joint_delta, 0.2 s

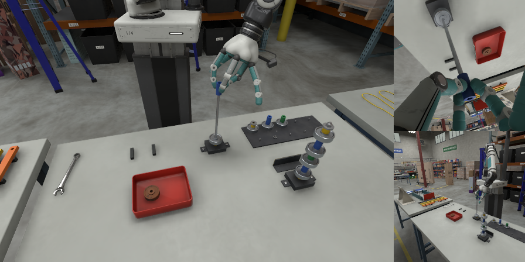R joints -53 31 107 -33 56 128, 443 315 258, 27 -39 -88, 54 -69 48, 18, tips 0 4 139, 110 -36 130, 15 19 147, -14 19 147, -111 -36 129. Torso joints 767. Base. Camera 999 274 575, -74 -6 -67, -7 100 -1

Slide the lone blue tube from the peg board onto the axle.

R500506501497493505496i501500499m496500499r504499499l499500500
